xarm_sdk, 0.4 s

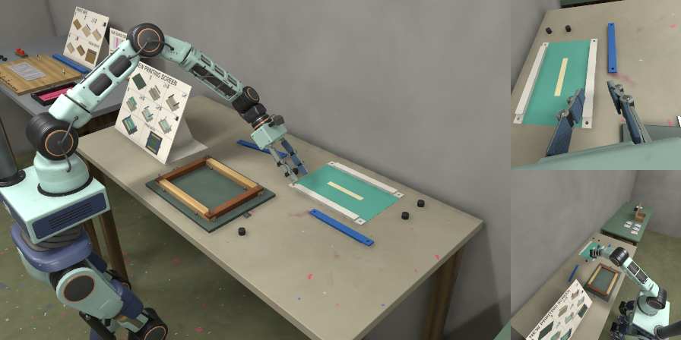R 618 -342 88, 13 -68 -72, -97 -24 4, 50. Base. Camera -310 -1213 879, 56 65 -52, 74 -67 -4
arm.set_servo_cartesian([617.8, -341.8, 87.8, 176.5, -43.7, -73.7])
arm.set_gripper_position(308)
base.move(0.0, 0.0, 0.0)

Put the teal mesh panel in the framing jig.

arm.set_servo_cartesian([642.6, -394.4, 77.3, 179.7, -47.5, -87.1])
base.move(0.0, -0.1, 0.0)
